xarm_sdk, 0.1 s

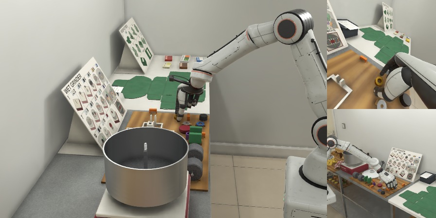R 665 -313 811, 20 7 -98, 36 -93 1, 27, tips 21 32 176, 22 100 178, 9 62 106, -14 57 94, -30 56 85. Base. Camera 266 1207 1541, 27 -87 -41, -95 -30 1
arm.set_servo_cartesian([664.6, -312.7, 810.5, 179.6, -12.5, 21.0])
arm.set_gripper_position(171)
arm.move_thumb(21.4, 32.4, 176.3)
arm.move_index(21.6, 100.4, 177.8)
arm.move_middle(9.0, 61.7, 105.6)
arm.move_ring(-14.1, 56.9, 94.2)
arm.move_little(-29.9, 55.8, 85.0)
base.move(0.0, 0.0, 0.0)

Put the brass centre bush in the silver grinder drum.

arm.set_servo_cartesian([664.9, -312.2, 809.5, 179.4, -12.6, 20.8])
arm.set_gripper_position(157)
arm.move_thumb(21.3, 34.7, 176.2)
arm.move_index(21.6, 98.4, 177.8)
arm.move_middle(8.9, 62.5, 105.2)
arm.move_ring(-14.3, 57.8, 93.7)
arm.move_little(-30.2, 55.8, 84.9)
base.move(-0.1, 0.0, 0.0)
